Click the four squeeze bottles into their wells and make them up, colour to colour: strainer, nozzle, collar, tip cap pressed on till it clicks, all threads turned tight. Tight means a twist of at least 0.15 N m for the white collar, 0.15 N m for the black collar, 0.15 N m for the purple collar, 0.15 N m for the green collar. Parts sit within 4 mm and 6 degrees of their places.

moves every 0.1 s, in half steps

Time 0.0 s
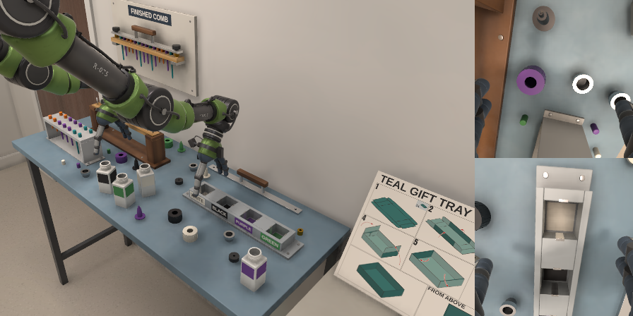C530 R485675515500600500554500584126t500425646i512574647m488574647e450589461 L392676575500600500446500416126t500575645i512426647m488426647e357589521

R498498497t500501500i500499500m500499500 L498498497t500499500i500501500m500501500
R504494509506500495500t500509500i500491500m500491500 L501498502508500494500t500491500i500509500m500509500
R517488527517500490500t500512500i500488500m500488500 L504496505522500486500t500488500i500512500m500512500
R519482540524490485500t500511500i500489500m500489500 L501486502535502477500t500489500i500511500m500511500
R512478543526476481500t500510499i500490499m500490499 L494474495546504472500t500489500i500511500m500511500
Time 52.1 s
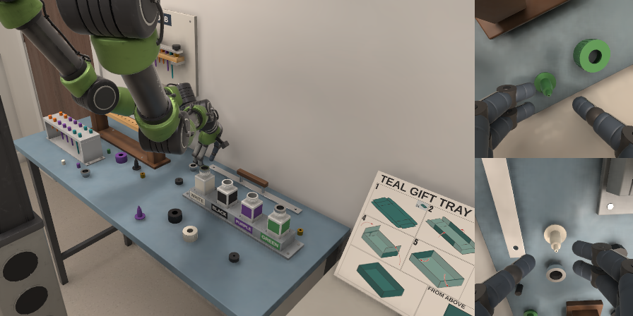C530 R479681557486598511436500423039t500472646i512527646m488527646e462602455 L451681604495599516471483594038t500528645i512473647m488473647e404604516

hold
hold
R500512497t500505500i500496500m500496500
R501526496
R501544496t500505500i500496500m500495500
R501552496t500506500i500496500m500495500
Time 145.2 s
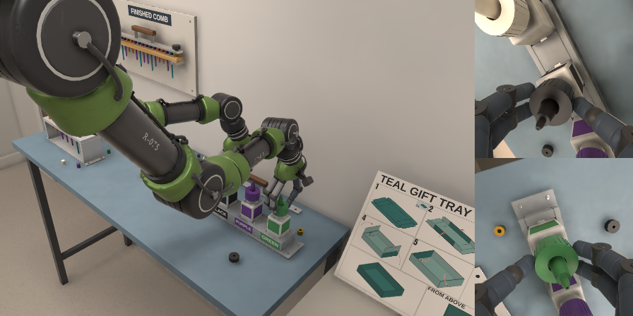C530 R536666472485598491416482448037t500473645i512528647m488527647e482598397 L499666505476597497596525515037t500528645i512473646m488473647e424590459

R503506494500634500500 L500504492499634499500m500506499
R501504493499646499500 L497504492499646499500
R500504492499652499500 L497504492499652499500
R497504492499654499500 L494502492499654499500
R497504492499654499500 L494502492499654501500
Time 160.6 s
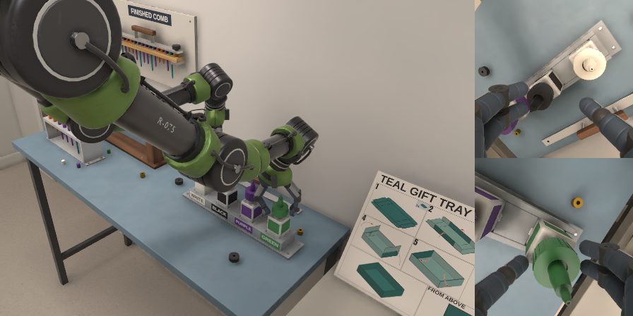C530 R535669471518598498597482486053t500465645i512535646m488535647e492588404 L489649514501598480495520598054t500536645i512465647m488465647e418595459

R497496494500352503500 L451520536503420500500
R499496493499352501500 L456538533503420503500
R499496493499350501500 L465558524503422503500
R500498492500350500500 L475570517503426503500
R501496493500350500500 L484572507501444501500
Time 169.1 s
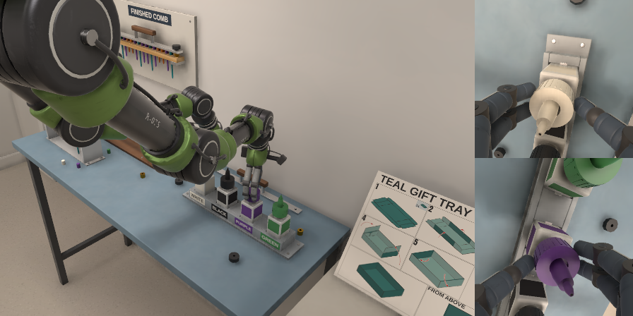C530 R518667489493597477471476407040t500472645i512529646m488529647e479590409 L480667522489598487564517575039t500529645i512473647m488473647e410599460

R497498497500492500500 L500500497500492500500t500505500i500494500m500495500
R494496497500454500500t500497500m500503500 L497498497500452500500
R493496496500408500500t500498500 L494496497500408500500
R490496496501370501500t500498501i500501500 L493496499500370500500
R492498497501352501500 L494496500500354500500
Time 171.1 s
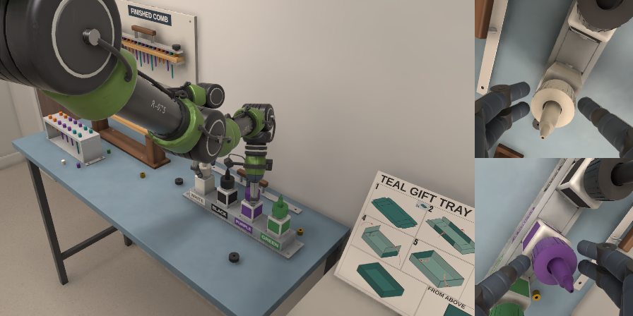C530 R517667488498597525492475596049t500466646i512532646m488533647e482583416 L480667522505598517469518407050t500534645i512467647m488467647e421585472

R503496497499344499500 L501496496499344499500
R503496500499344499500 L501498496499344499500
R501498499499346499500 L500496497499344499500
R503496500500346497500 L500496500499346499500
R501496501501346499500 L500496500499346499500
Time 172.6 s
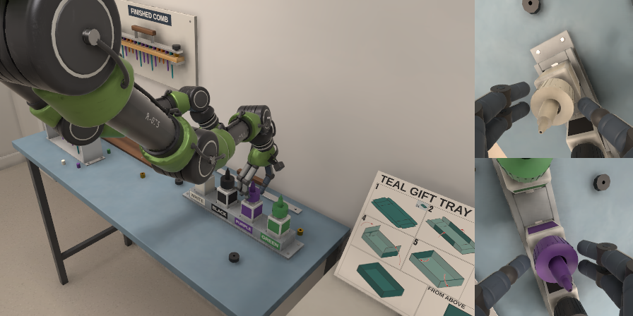C530 R518666489481597485425476439049t500466646i512532646m488533647e479590409 L481666522484599495595517527050t500534645i512467647m488467647e409599461

hold
R499498496500502500500t500505500i500495500m500495500 L500498497t500496501i500506500m500505500
L500498497501502501500
Rt500505500m500495500 Lt500495501m500505500
R499498499t500506500i500495500m500495500 Lt500495500i500506500m500505500
Rt500503500i500495500m500495500 Lt500494500i500506500m500505500
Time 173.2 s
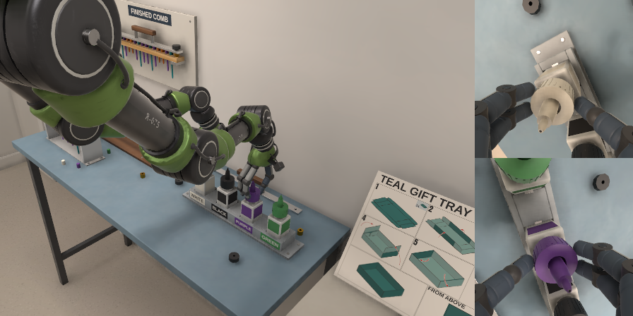C530 R518666489481597485424476439039t500472646i512528647m488528647e479590409 L481666522483598496595517526039t500529646i512473647m488473647e409599461

R499498499500502500500i500499500m500499500 L499498499500502500500t500499500i500502500m500505500
R500500497500514500500t500504498i500497499m500497499 L500500497500514500500t500496499i500503499m500502499
R500502497500532500500t500506498i500496499m500496499 L500502497500530500500t500493498i500505498m500504499
R501504496500560500500t500507498i500495499m500494499 L501504496500558500500
R503506494500586500500 L501506496500586500500t500493498i500506498m500505499
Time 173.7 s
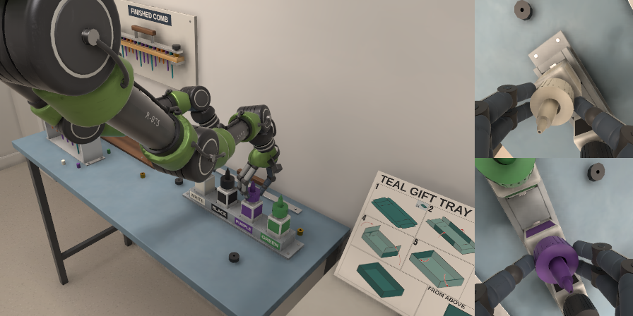C530 R518666489478597489414475455038t500473645i512528647m488527647e479590410 L481666522482598499598518508037t500528646i512473647m488473647e410598462

R503504492500612500500i500495499 L501506493499612499500
R501504490500632500500 L500504492499632499500
R501504490499644499500 L497504492497644500500
R499504490499648499500 L497504492497650500500
R496504490499650499500 L496502493497650500500
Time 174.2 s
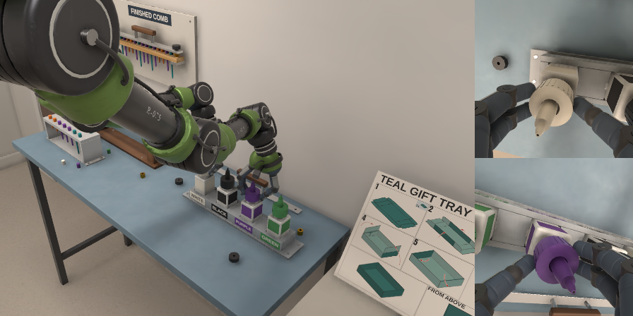C530 R518667488476597508408475530038t500473645i512528646m488527647e480587413 L481667522486598512574518435037t500527645i512473646m488473647e414593467

R496504490499652499500 L493504493497650500500
R493504490497652500500 L493504493499650501500
R491504492499652501500 L493502496499652501500
R491502494499650501500 L493502496499652501500
R491502494499650501500 L492502497499652501500
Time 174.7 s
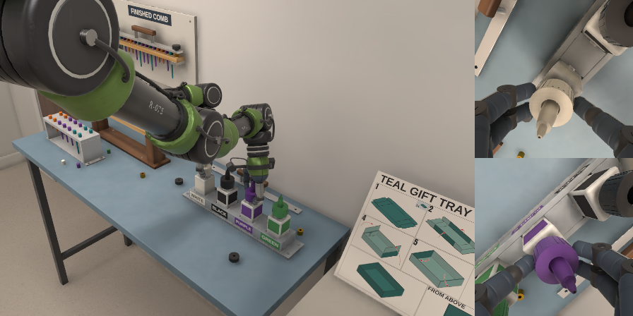C530 R518667488498597525487475596038t500473645i512528646m488527647e481583416 L480667521505598518473518405037t500527645i512473646m488473647e420586472

R490502496499650501500 L493502499499652501500
R490502499500652503500 L493502499500652503500
R492504500500652503500 L493502501500652503500
R492504500500652503500 L494502500500652503500
R493504501500652503500 L496504501500652503500
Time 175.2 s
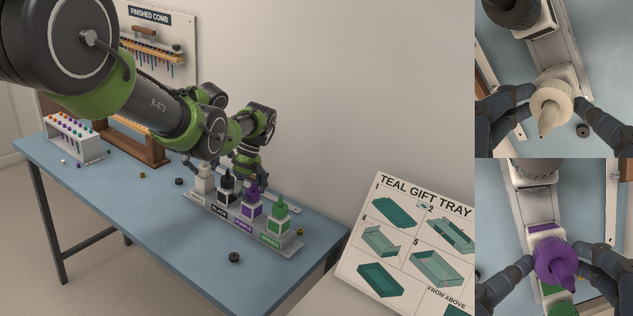C530 R517667488520597515575475561038t500472645i512527646m488527647e483582416 L480667522518598504405518474037t500527645i512473646m488473647e423584471

R493502504501652501500 L497504503503652503500
R496502504501652501500 L497502503503652503500
R497502506501652501500 L497502503504652501500
R497504506503652503500 L500502503504652501500
R500504506501652501500 L501504504503652500500
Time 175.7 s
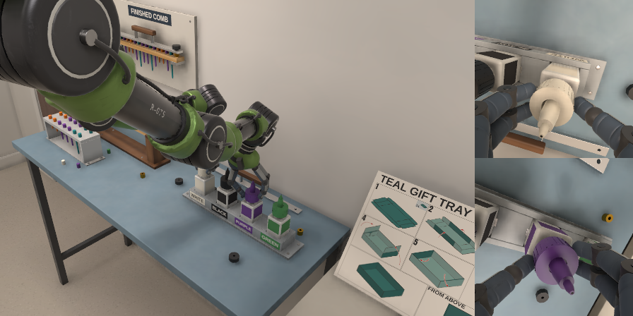C530 R517667489523597491591475467038t500472645i512527646m488527647e482585414 L480667522513598488428518567037t500527645i512473646m488473647e419591465

R500504506503652500500 L503504503503652500500
R503502506503652500500 L503504503503652500500
R504504504503650500500 L503504500503650500500
R504504501503646500500 L504504499503646500500
R506502500503618500500 L503504497504618499500
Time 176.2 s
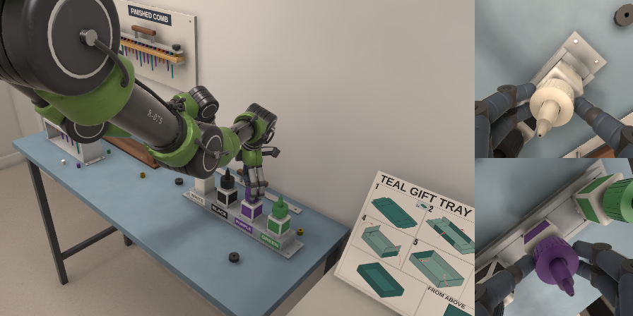C530 R517667489504597475520475405038t500473645i512527646m488527647e481588411 L480667523496598482519518596037t500527645i512474646m488474647e413597461

R503502497503586497500 L503502497503586497500
R501502499503550497500 L500502497503550497500
R500502497
hold
hold
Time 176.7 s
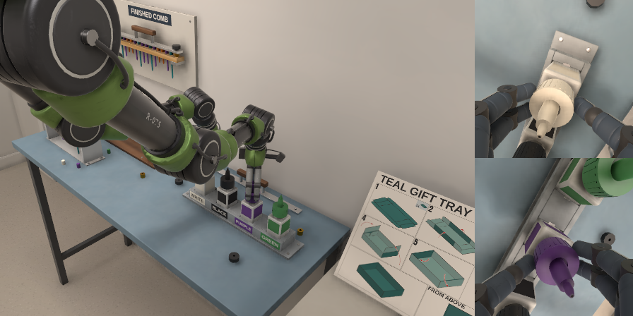C530 R517667489498597476492476403037t500473645i512527646m488527647e480590409 L480668522492599485546517587036t500527645i512474646m488474646e411599460

R497502497500500500500
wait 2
Rt500504500i500495499m500494498
Rt500507499i500493499m500492498 L499502499t500492499i500508499m500507498
R499504496 Lt500491498
R499506496500506500500t500508498 L499504499500506500500
R500506497500514500500i500493498 L500506497500514500500m500507498
R500508497499524499500 L500506497500526500500
R500508497499534499500m500491497 L500508497500536500500
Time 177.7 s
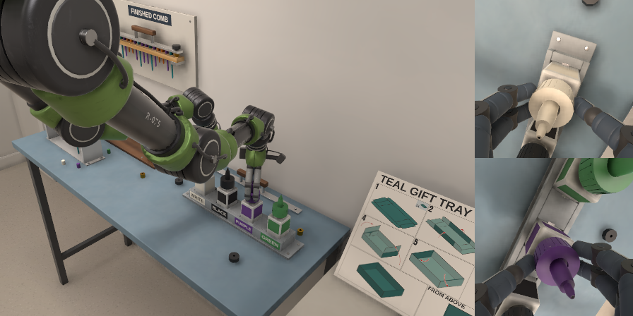C530 R517668489496597477484476404036t500474645i512527646m488527647e480590410 L481668522491599486553516583035t500526645i512474647m488474646e411599460

R500508497500534500500 L500508497499536501500
R500508497500524500500
hold
L497506497
R497506497
hold
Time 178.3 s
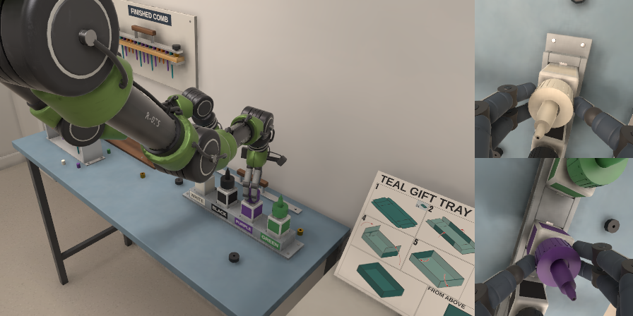C530 R518668489493597477473476407036t500474645i512527646m488528646e480589410 L481668522489599487563517576035t500526645i512473647m488474646e411599460

Rt500505499i500494499m500493498 Lt500494499i500507498m500506499
Rt500502500i500498500m500497500 Lt500498500i500502500m500502500
Rt500499500i500501500m500501500 L497506497500502500500t500501500i500499500m500499500
Rt500498500i500502500m500502500 Lt500502500i500498500m500498500
Rt500496500i500503500m500503500 Lt500503500i500497500m500497500
Rt500496500i500504500m500504500 Lt500504500i500496500m500496500
R497498494500492500500t500492500i500505500m500505500 L497494497t500507500i500494500m500493500
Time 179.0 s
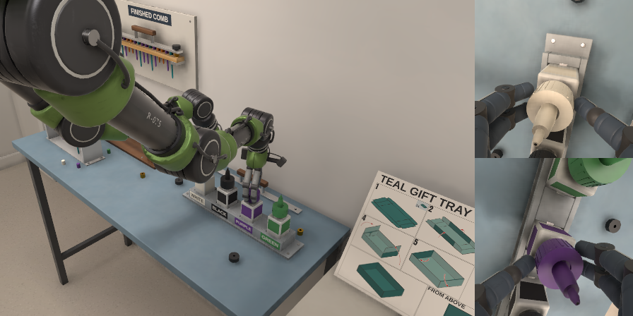C530 R518669490493597477472476407043t500471645i512531646m488531646e480590410 L481669523489598487563517576042t500530645i512470647m488471646e410599460

R496496496500454500500i500503500m500503500 L497472497501498499500t500505500m500495500
R494496494500410500500 L496448496501494499500
R493498496500376500500t500498501 L489418497503488497500
R492498497500358500500 L477402494506482497500
R492498497501352501500t500500501 L456404493507474496500
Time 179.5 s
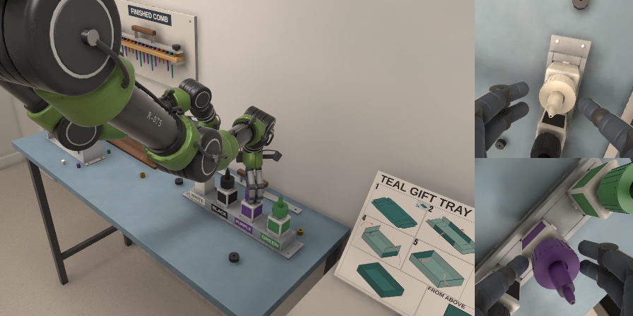C530 R517669489507597476525475407052t500465645i512533646m488534646e480589410 L479659522491599488559515579051t500535645i512466647m488466646e408601458

R494498497501350501500 L436420488508470494500
R494498494501350501500 L412450486510468493500
R494498494501350501500 L395478483511466494500
R496496493501352501500 L381504481513464496500
R496498490501352501500 L375522481513462496500
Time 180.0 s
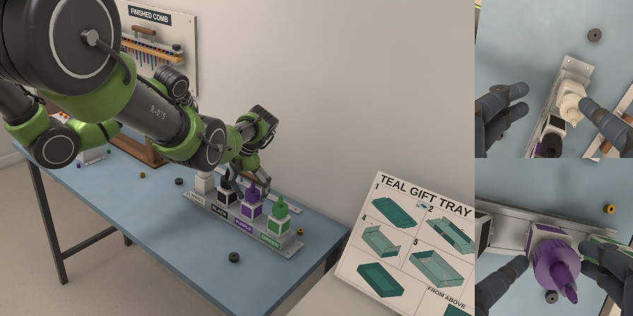C530 R517669488524597493593475473052t500465646i512533646m488534646e482585413 L463649520497600494541507591051t500535645i512466647m488466646e395609449

R497496492500352503500 L380532479511466497500
R499498490499352501500 L388538482510470499500
R500500489499350501500 L416540485507480499500
R501498490500350500500 L445538490504488501500
R501496493499350501500 L473528496503494500500
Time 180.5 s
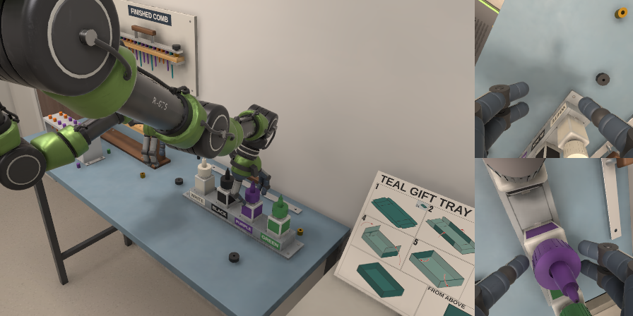C530 R517669488518597517572475564052t500465646i512533646m488534646e484580417 L443656517500600500524500597051t500535645i512466647m488466646e381615438

R501496493500352500500 L489514497
R503496494499352499500
R503498494499352499500
R504498496499350499500
R506498497499350499500
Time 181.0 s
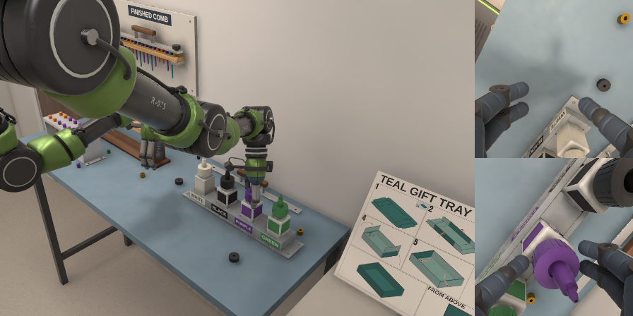C530 R517669488496597524484475596052t500465646i512533646m488534646e482581417 L442658517500600500522500597051t500535645i512466647m488466646e380615437

R506500497500350500500
R504494499499358499500
R501470496499396499500
R501436493500440497500
R500400480500476497500
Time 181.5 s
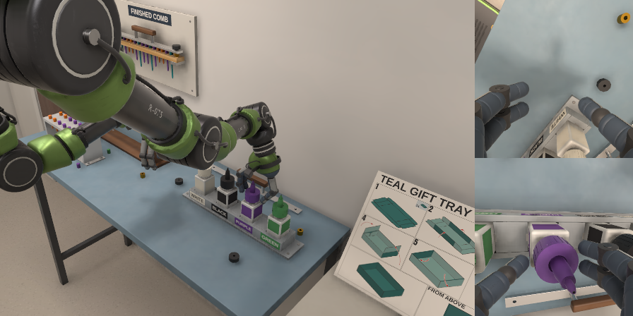C530 R518666488479597513418476552052t500465646i512533646m488534646e480586413 L442658517500600500523500597051t500535645i512466647m488466646e380615437

R500378466499494496500
R503378446
R504388428496500496500
R507408408496500496500
R508426392496500496500
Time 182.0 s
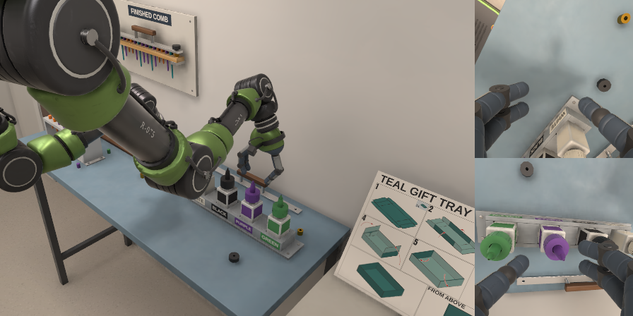C530 R519644478483598511415479549052t500465646i512533646m488534646e476596403 L442658517500600500523500597051t500535645i512466647m488466646e380615437

R509444377496500496500
R511458361494502494500
R512474351494500494500
R513486347494500492500
R512498346494500492500
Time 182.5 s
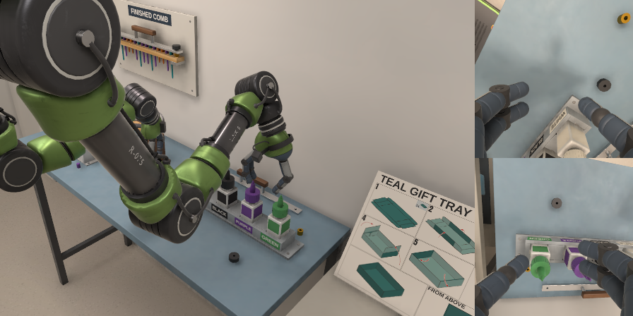C530 R521636455486599509415484550052t500465646i512533646m488534646e472607386 L442658517500600500523500597051t500535645i512466647m488466646e380615437

R513506344494500492500
R512512346494500492500
R513516347493500493500
R512518349493500493500
R512520349494500492500
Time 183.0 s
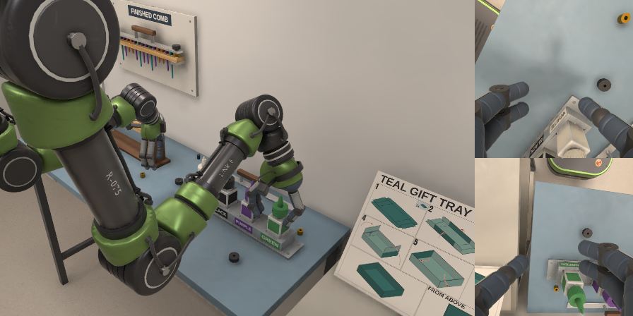C530 R524637425492599506414490550052t500465646i512533646m488534646e464614366 L442658517500600500523500597051t500535645i512466647m488466646e380615437

R511520347494500492500
R512522346494500492500
R512520346494500492500
R512522349496500493500
R511522353496500493500
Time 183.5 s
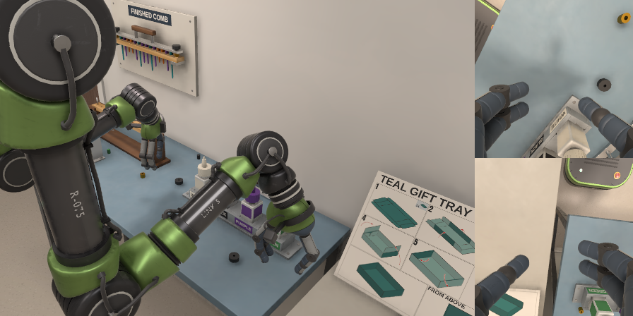C530 R528642392497600502413496550052t500465646i512533646m488534646e450616350 L442658517500600500523500597051t500535645i512466647m488466646e380615437

R511524364 L499500499
R508528392496500496500
R505532426
R501526462
hold
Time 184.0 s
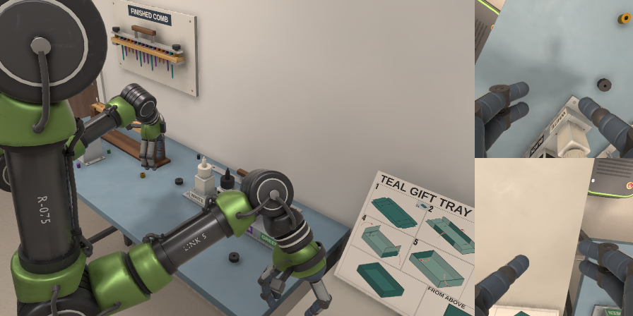C530 R529647373499600501413499550052t500465646i512533646m488534646e440615345 L442658517500600500523500597051t500535645i512466647m488466646e380615437

hold
hold
hold
hold
B506503500
B517507500
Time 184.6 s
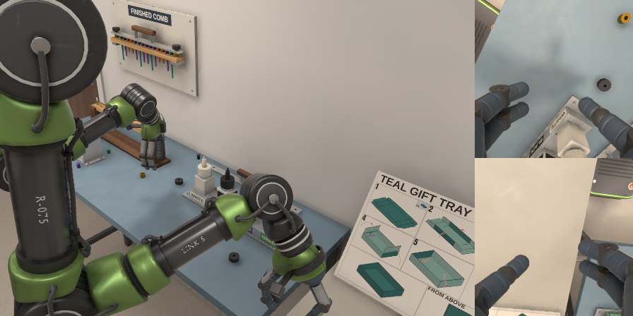C530 R530648371500600500413500550052t500465646i512533646m488534646e439615346 L442658517500600500523500597051t500535645i512466647m488466646e380615437

B531512500
B542516499
R504502513 B550520499
B554522499
B554522500
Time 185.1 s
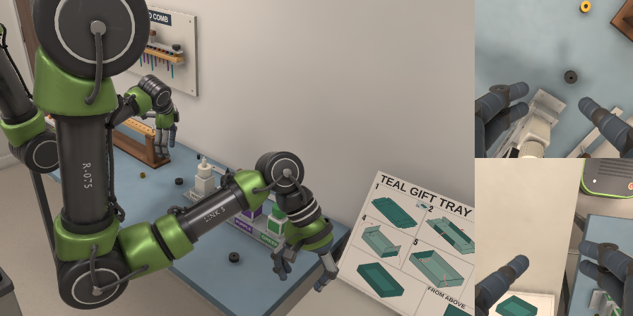C530 R538649393500600500413500550052t500465646i512533646m488534646e447615367 L451658539500600500523500597051t500535645i512466647m488466646e389615459

B551521500
L494494492500500500500 B545518500
B536514499
B524510499
B512505500
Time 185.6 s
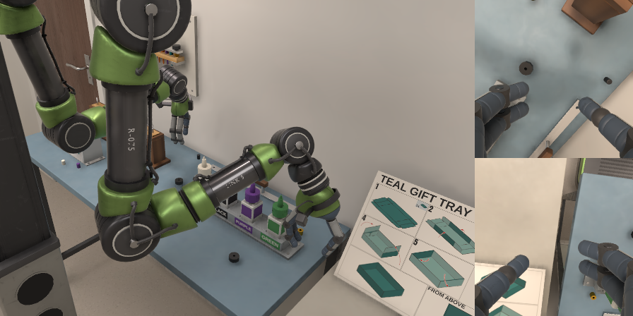C530 R546648415500600500414500550052t500465646i512533646m488534646e454615388 L459659561500600500523500597051t500535645i512466647m488466646e396615480

hold
hold
hold
hold
hold
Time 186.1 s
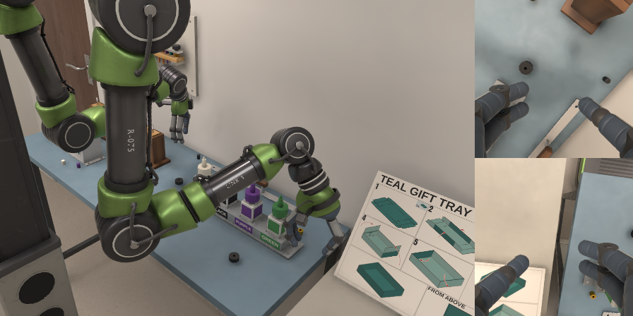C530 R545648414500600500414500550052t500465646i512533646m488534646e455615389 L458658560500600500523500597051t500535645i512466647m488466646e397615481

hold
hold
hold
hold
hold
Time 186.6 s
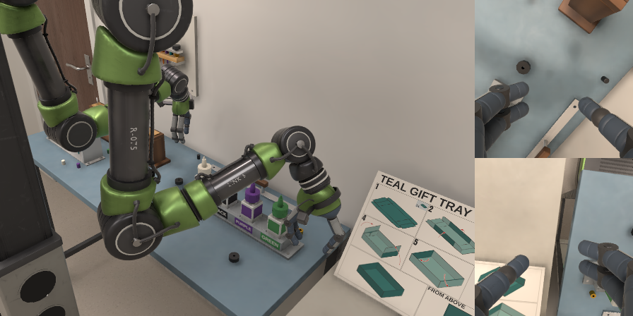C530 R546648415500600500414500550052t500465646i512533646m488534646e455615389 L459658561500600500523500597051t500535645i512466647m488466646e397615481

hold
hold
L490482501500498500500t500498501i500503500m500502501
L477464500500496500500t500490501i500511500m500510501
L446452503500490500500t500488500i500513499m500512500
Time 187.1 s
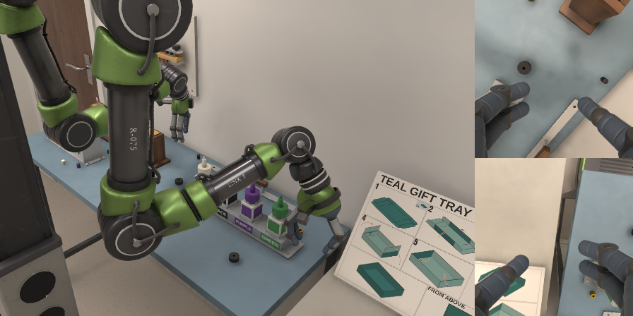C530 R546649415500600500414500550052t500465646i512533646m488534646e455615389 L458656561500600500522500598047t500532646i512468647m488468647e397615481

L415452503500484500500t500488500i500512500m500512500
L386462508500480500500t500496499i500503499m500503499
L367472509500474500500t500497500i500503500m500503500
L359482510500470500500t500497499
L356486510500468500500t500494498i500505499m500505499
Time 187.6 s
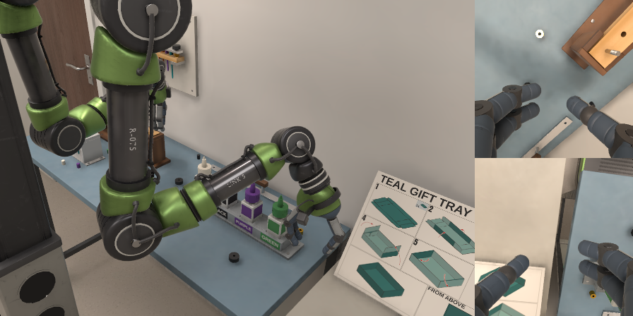C530 R546648415500600500414500550052t500465646i512533646m488534646e455615389 L437649563500600500508500600026t500522645i512479646m488478647e390616476

L354486511501466501500t500499500i500501500m500501500
L353486510500464503500t500497499i500503499m500503499
L353488510500462503500t500502501i500499500m500500501
L354490508499460501500
L356496510501460501500i500499501
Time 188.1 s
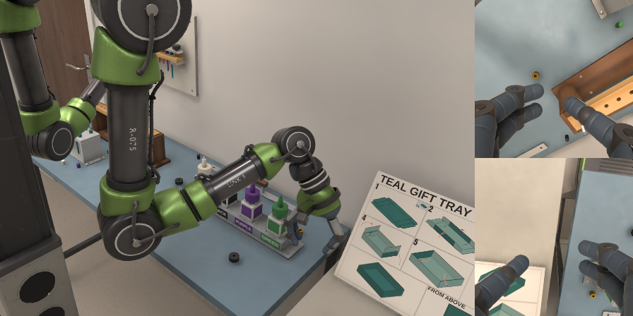C530 R546648415500600500414500550052t500465646i512533646m488534646e455615389 L409647565500600500484500599022t500519645i512481646m488481647e386616470

L356502510501458501500
L356514510501460501500
L359526510500460503500
L367542509500462503500
L376556509500462503500
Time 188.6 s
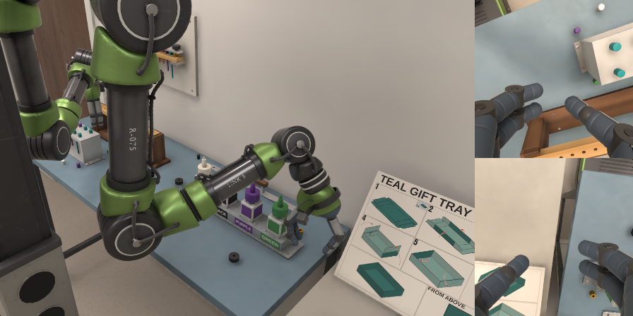C530 R546648415500600500414500550052t500465646i512533646m488534646e455615389 L381650568500600500457500590023t500520645i512480647m488481647e386616468

L391570508501466501500
L407584506500468500500
L425598502500472500500
L439612502501472501500
L455622500501474501500
